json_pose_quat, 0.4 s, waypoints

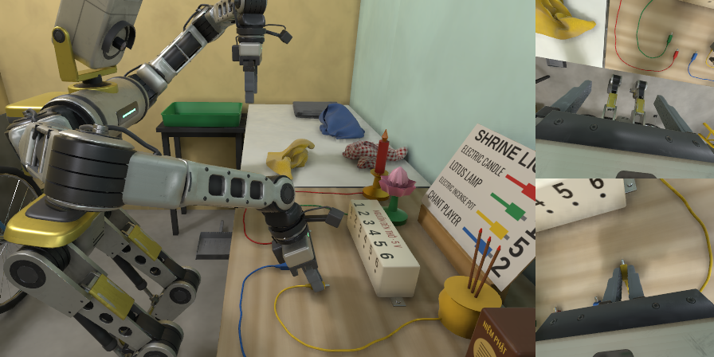R 544 -260 19, 42 3 -91, 6 -100 0, 12. L 393 95 308, 0 0 -100, 0 -100 0, 110. Base. Camera 463 -799 478, -3 91 -41, 100 4 1
{"right": {"position": [0.544, -0.260, 0.019], "rotation": [0.008, -0.976, -0.027, -0.216], "gripper": 0.012}, "left": {"position": [0.393, 0.095, 0.308], "rotation": [0.000, 1.000, 0.001, 0.000], "gripper": 0.110}, "base": [0.000, 0.000, 0.000]}

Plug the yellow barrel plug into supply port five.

{"right": {"position": [0.579, -0.234, 0.053], "rotation": [0.008, -0.976, -0.028, -0.217], "gripper": 0.000}, "left": {"position": [0.392, 0.095, 0.308]}}
